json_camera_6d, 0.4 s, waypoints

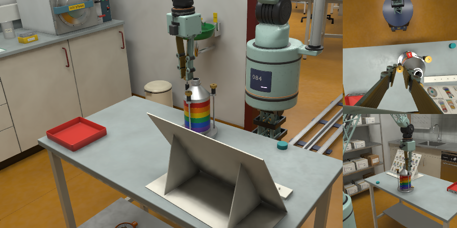R 62 -166 1488, 7 90 44, 59 32 -74, 26. Base. Camera 756, -6 -90 -44
{"arm": {"position": [0.062, -0.166, 1.488], "rotation": [0.802, -0.308, 0.511, 0.593, 0.316, -0.741], "gripper": 0.026}, "base": [0.000, 0.000, 0.000]}

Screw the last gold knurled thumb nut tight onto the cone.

{"arm": {"position": [0.062, -0.154, 1.494], "rotation": [0.804, -0.305, 0.510, 0.591, 0.316, -0.742], "gripper": 0.016}, "base": [0.000, 0.000, 0.000]}
